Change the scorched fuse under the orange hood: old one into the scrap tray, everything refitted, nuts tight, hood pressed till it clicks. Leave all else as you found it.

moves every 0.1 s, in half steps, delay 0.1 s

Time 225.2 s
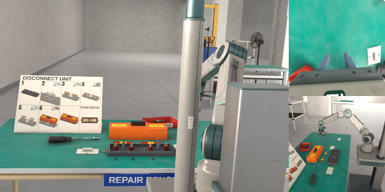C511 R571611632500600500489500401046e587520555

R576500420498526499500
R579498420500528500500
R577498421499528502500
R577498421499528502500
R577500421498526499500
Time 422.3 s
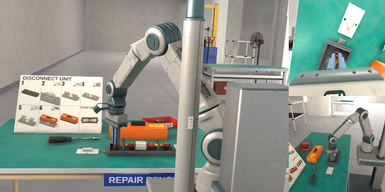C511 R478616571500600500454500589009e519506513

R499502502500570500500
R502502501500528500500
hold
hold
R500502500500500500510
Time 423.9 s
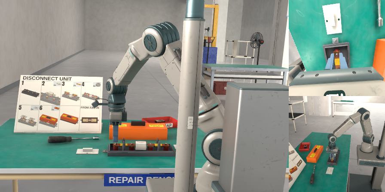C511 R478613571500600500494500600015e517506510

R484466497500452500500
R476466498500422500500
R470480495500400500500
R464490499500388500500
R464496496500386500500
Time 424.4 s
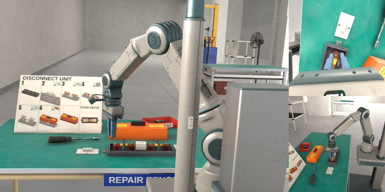C511 R473607570500600500445500584022e520504511

R464500496500384500500e496508517
R464500496500384500500
R464500496500384500500
R466500497499384502500
R466500497499384502500
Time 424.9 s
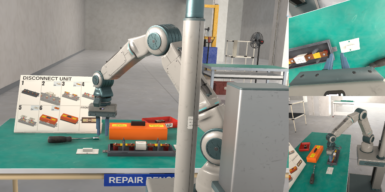C511 R464607570501600501400501495022e520507517

R464500496500384500500
R464502496500384500500
R464506496500386500500
R466516497500390500500
R469524497499398502500
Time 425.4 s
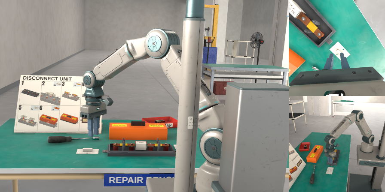C511 R454607569501600500455500411022e519510524

R479536498499428502500
R487540500502460501500
R496532499502484501500
R498520499
R502508501500500500500
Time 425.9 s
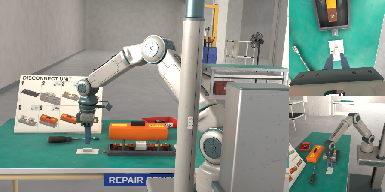C511 R449616568500600500509500400022e516516530

R500504500
hold
hold
hold
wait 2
R503516500
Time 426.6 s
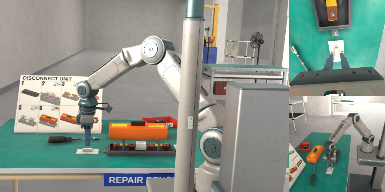C511 R449617568500600500510500400022e516516530

R503532500
R502532501
R500518500
R500506500
R500502500
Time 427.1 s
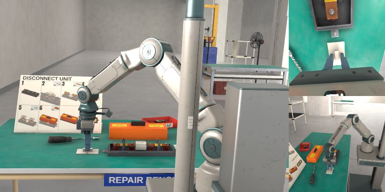C511 R449622568500600500510500400022e515518532

hold
R500500500500500500478
hold
hold
hold
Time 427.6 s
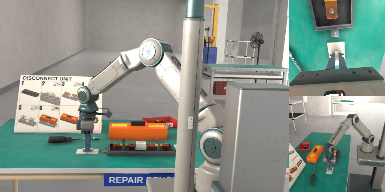C511 R449623568500600500510500400011e514518532

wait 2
R500496500
R500488500
R500468500
R503446500
R508424499
R520414501
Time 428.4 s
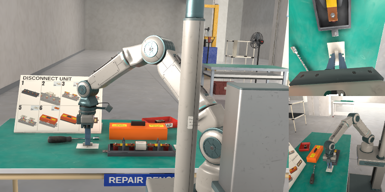C511 R450615568500600500509500400011e516516530

R550432506
R584462509e558454478
R603486511e561456478
R606496511
R602500510
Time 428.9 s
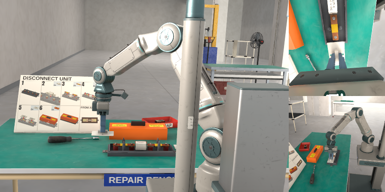C511 R468603570500600501509501400011e529505525

R594502509
R573508507
R549514505
R523516504
R507514501
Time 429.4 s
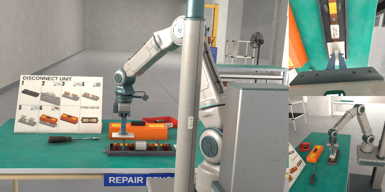C511 R487605572500600500509500400011e540499522

R500508500
R500504500
hold
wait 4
R500504500
R500508500499502502500
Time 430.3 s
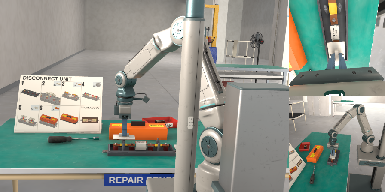C511 R487606572500600500509500400011e540499522

R500514500
R500516500
R500514500
R500510500
R501508498
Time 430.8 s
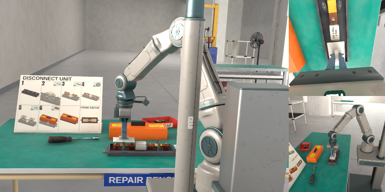C511 R487610572500600500509500400011e539500524

R501508498
hold
hold
R500504500500500500510
R500504500500500500509
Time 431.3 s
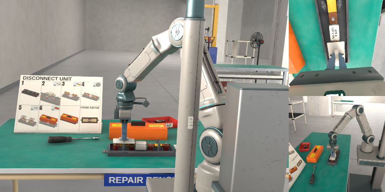C511 R487611572500600500509500400011e539500524

hold
hold
R500494500
R500482500
R510472503
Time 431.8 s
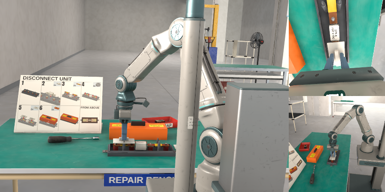C511 R487610572500600500509500400020e539500524

R530470507500500500503
R555478518
R582490527
R598498533
R605500534
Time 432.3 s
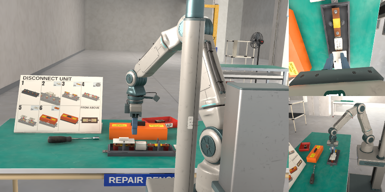C511 R500605576500600500509500400023e546497521

R605500534
R605500534
R605500534
R605500534
R605500534
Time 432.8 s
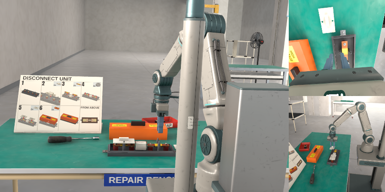C511 R527605585500600500509500400023e556495520

R605500534
R596510532500498500500
R582530527
R557544519
R529548509501500498500
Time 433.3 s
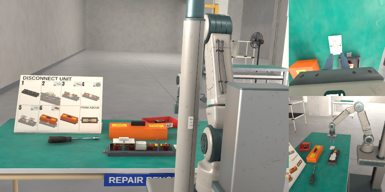C511 R552609592499600499509499400023e563496524

R509540502e492512522
R500526500
R498514499
R500508500
hold
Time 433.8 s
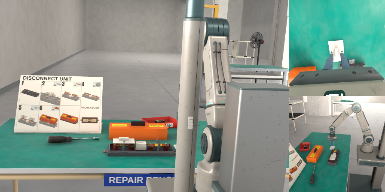C511 R554617593500600500510500400023e563499529

hold
hold
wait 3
R500516500
R500530500
R500530500
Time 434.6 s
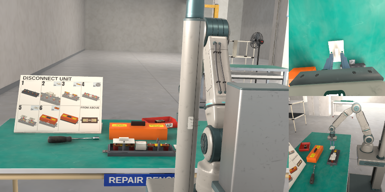C511 R554618593500600500510500400023e563499530

R500518500
hold
R500502500
R500500500500500500477
hold
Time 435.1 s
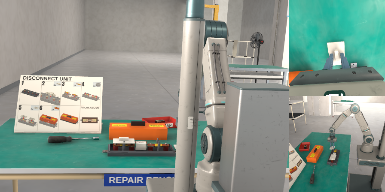C511 R554623593500600500510500400023e562501533

hold
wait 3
R500496500
R500488500
R500470500
R500450500
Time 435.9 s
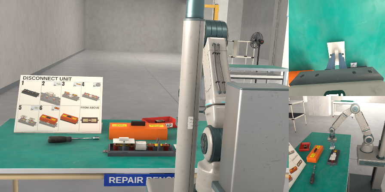C511 R554622593500600500510500400011e562500533

R497426497
R488414492
R460432476
R431460460
R416484450
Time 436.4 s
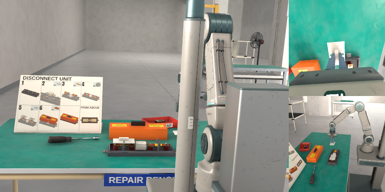C511 R550604591500600500509501400011e563495521

R413494448
R415500449
R423502455499502502500
R442508464
R463514476
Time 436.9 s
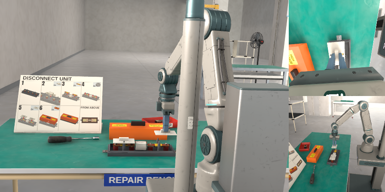C511 R529603578500600500509500400011e558493514

R481516489
R493514496
R498508499
R500504500
hold
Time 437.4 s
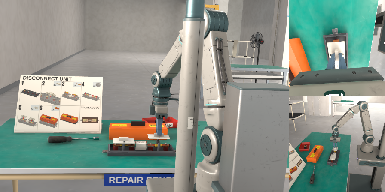C511 R523606575500600500509500400011e556493515

R502502501
hold
hold
hold
R500504500
R500508500
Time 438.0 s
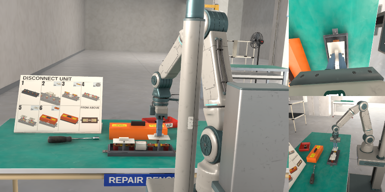C511 R523606575499600500509500400011e556493515

R501512498
R501514498
R500514500501498498500
R500512500
R500508500
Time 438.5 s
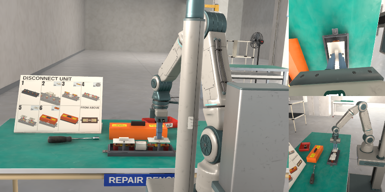C511 R523610575500600500509500400011e556494517

R502506501
R500504500
hold
hold
R500502500500500500510
R500502500500500500509
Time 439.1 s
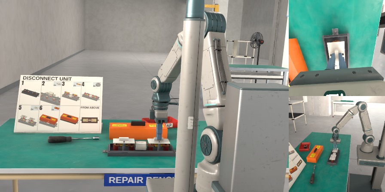C511 R523611575500600500510500400011e555494518

hold
hold
R500492500
R500480500
R500478500
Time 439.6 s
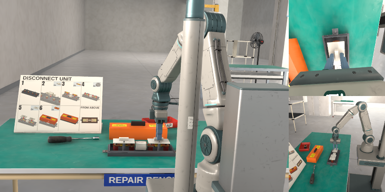C511 R523610575500600500510500400020e555494517

R500486500
hold
R500500500
hold
R500488500498500499514
R499464502
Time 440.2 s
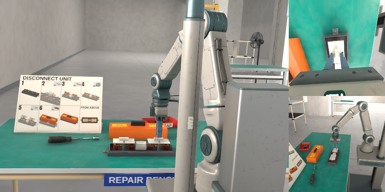C511 R523608575500600501510501400020e556493516

R493448518
R481448544
R468464572
R459484589
R457498594
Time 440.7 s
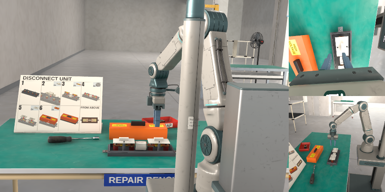C511 R520597584501600500509500400034e555494517

R457502597
R457500597
R458500596502500501500
R458500593
R460502587
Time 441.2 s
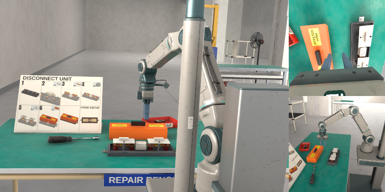C511 R508596609501600500509499400034e547506538

R465502575
R475500557
R483502535
R493508515
R497510503
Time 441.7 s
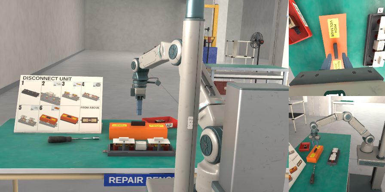C511 R501597626501600500509500400034e541519551

hold
R502504501
hold
hold
hold
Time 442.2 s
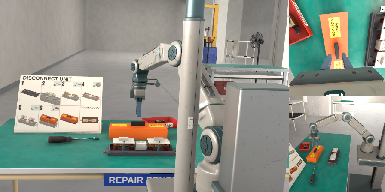C511 R500598627501600500509500400034e541519552

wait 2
R500522497e493502499
R500544497e490508505
R498556499499500502500e494512510
R502550501
R502534501
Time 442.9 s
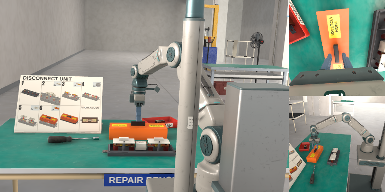C511 R500606626500600500510500400034e539521553

R500520500
hold
hold
R500498500500500500466
hold
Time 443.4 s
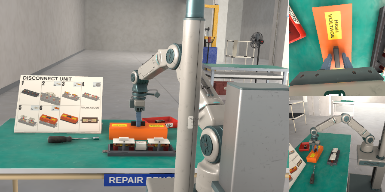C511 R500611626500600500510500400034e539522554

hold
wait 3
R500496500
R500488500
R500466500
R501442498
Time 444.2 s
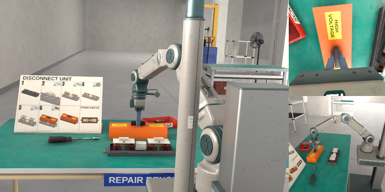C511 R500610627500600500510500400015e539522554

R502418491
R502410479
R506430447
R507464414
R510486396
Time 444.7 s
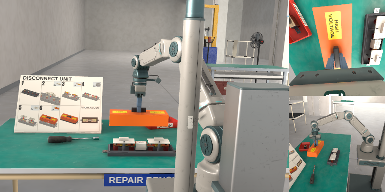C511 R501592621500600500509500400015e542514546

R509494390
R509498390
R508498391
R510496393
R510502396
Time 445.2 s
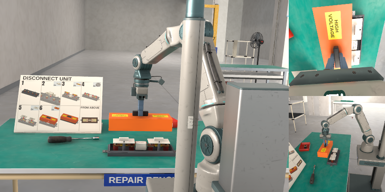C511 R503591593500600500509500400015e548499526

R510524411
R506550434498502499500
R503560466
R502552488500500500500
R501534498
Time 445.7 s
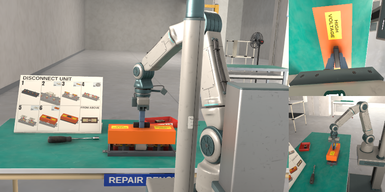C511 R505599573500600500509500400015e551494516

R502518501
R500510500
R500510500
R500510500
R500508500
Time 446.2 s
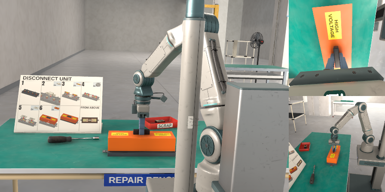C511 R505605573500600500509500400015e549495518

hold
R500502500
hold
hold
R500506500
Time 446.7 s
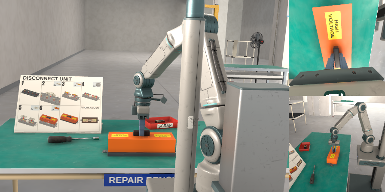C511 R505606573500600500509500400015e549495519

R498514499
R498522499
R500530497
hold
R498528499
R498516499
